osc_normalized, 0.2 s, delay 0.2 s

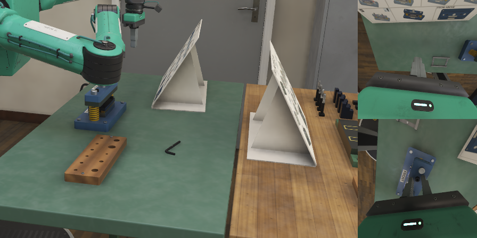R 411 -38 123, 0 0 -100, 93 36 0, 21. L 481 264 181, 0 0 -100, -29 -96 0, 0. Base. Camera 589 -1694 582, 4 94 -34, 100 -2 5

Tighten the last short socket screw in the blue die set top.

[-0.002, -0.001, 0.021, -0.002, -0.013, 0.039, 0.52, 0.000, 0.000, 0.000, 0.000, 0.000, 0.000, 1.00, 0.000, 0.000, 0.000]
